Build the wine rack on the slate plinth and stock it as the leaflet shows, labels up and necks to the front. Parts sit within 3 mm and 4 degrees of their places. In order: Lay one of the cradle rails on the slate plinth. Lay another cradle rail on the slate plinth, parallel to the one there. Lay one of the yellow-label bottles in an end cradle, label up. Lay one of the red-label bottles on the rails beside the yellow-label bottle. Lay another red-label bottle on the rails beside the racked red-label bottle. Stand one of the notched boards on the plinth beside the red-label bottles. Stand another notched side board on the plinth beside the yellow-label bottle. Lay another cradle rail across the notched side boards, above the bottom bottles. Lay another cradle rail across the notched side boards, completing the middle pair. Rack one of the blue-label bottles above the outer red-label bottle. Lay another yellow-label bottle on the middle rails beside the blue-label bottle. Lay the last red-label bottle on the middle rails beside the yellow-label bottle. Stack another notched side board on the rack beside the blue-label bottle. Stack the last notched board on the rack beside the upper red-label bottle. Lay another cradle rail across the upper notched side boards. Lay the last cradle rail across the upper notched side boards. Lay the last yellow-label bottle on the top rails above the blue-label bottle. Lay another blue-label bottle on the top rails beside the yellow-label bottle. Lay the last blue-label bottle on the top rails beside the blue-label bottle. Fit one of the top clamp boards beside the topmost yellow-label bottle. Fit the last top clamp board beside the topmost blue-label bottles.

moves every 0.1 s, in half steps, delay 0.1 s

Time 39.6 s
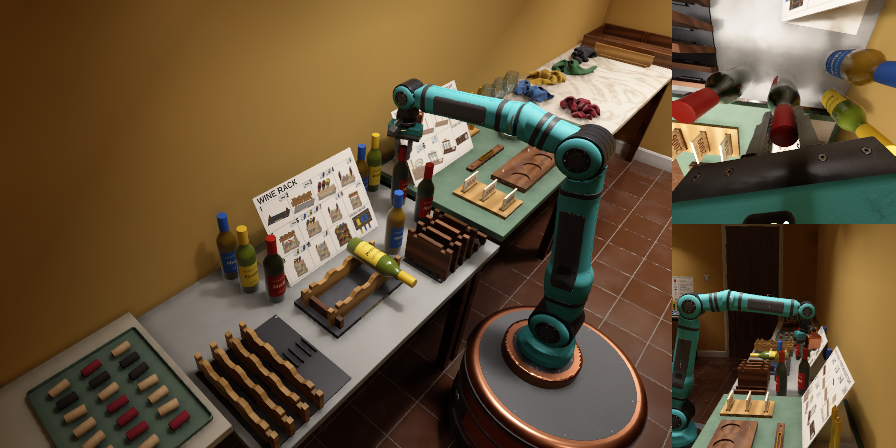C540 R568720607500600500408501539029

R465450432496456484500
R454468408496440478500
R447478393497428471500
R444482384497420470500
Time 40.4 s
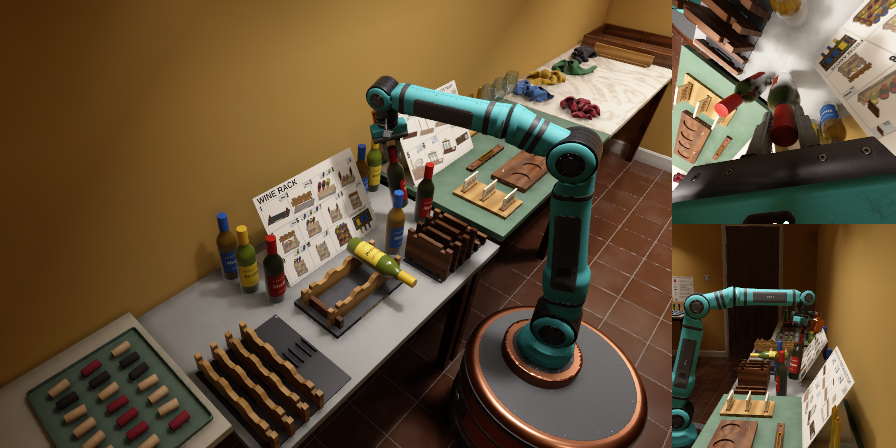C540 R555709583523597505404524483029

R443492388513418468500
R445492387517420470500
R445492388520420472500
R448492389524422473500
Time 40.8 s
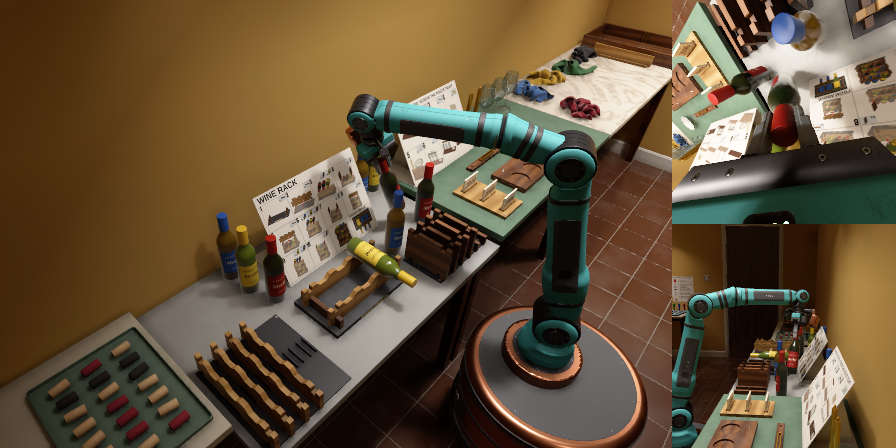C540 R546709566533591524425540448029

R453494389531424473500
R459496387535424475500
R472498385540426477500
R485500382545428478500
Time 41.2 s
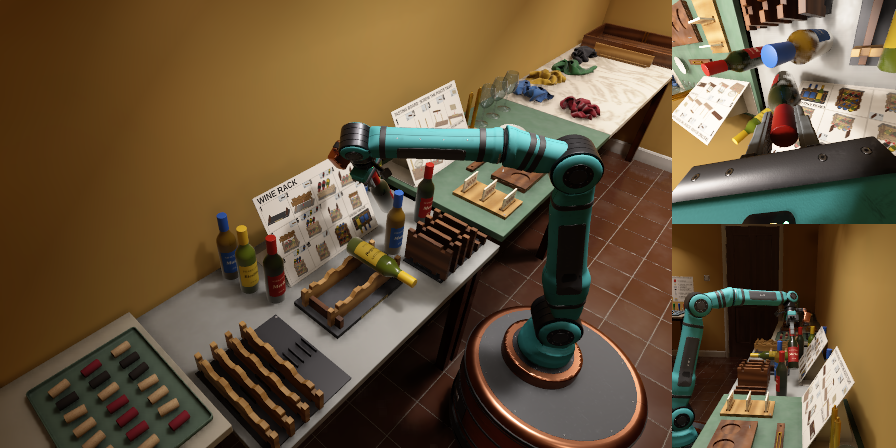C540 R539709550530582549456558431029

R500500379550430484500
R510500376553432488500
R514502371554432493500
R514502369555432498500
